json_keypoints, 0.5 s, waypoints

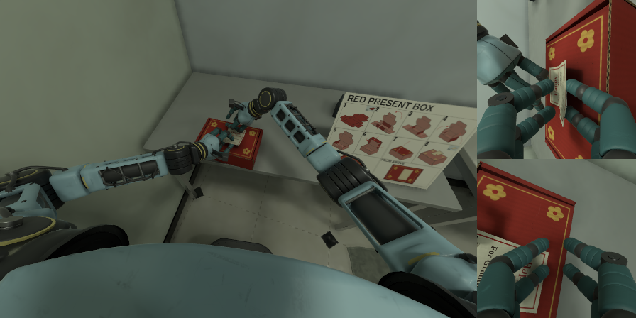R 597 106 890, 22 64 -74, 94 6 33, 16, tips 19 -16 131, 19 16 131, -19 16 131, -19 -17 129. L 493 105 898, 76 -46 -45, -47 7 -88, 11, tips 18 17 130, 19 -10 128, -19 -9 128, -19 15 130. Base. Head 8 58. Camera 118 10 1372, 53 7 -85, 14 -99 0
{"right": {"points": [570.7, 29.1, 978.4, 579.9, 104.5, 883.8, 613.5, 106.6, 895.5], "thumb": [18.7, -15.9, 131.1], "index": [18.6, 15.9, 130.9], "middle": [-18.6, 15.8, 131.1], "ring": [-18.6, -17.0, 129.3]}, "left": {"points": [401.7, 160.2, 952.6, 486.0, 106.1, 884.7, 500.8, 103.9, 912.0], "thumb": [18.4, 17.2, 130.0], "index": [18.6, -10.2, 128.1], "middle": [-18.6, -8.9, 128.0], "ring": [-18.6, 14.8, 129.7]}, "base": [0.0, 0.0, 0.000], "head": [0.141, 1.010]}

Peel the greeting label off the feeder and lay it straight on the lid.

{"right": {"points": [571.5, 28.7, 963.2, 579.8, 103.8, 868.4, 614.0, 105.9, 879.8], "thumb": [18.7, -16.1, 131.2], "index": [18.6, 16.3, 131.2], "middle": [-18.6, 15.6, 131.3], "ring": [-18.6, -54.5, 132.7]}, "left": {"points": [371.1, 168.7, 953.0, 454.4, 114.5, 883.7, 470.7, 112.1, 913.5], "thumb": [18.2, 17.2, 130.5], "index": [18.6, -12.9, 130.0], "middle": [-18.6, -11.9, 129.8], "ring": [-18.6, 15.6, 129.5]}, "base": [-0.2, -0.1, 0.000]}
